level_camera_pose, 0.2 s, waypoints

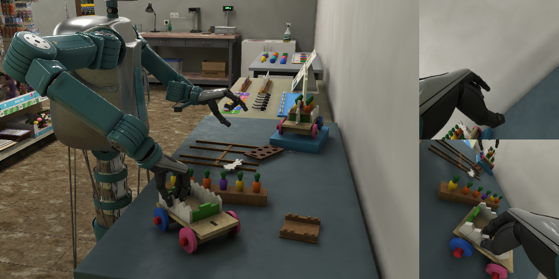R -87 467 917, 4 100 -1, 84 -3 53, 1, tips 15 37 124, 26 52 125, 9 54 125. L 86 361 1319, 68 70 -20, -67 71 20, 43, tips 15 -7 124, 15 -86 126, 6 -43 74. Base. Camera 1403, 0 32 95, 100 0 0
R478617479504600499584497553001t500500500i500500500m500500500 L522590580568570480433571520043t500500500i500500500m500500500 B500500500

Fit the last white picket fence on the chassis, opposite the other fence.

R478619479503600499584498553000t504532484i494486493m495485492 L522590579568570480433571520043
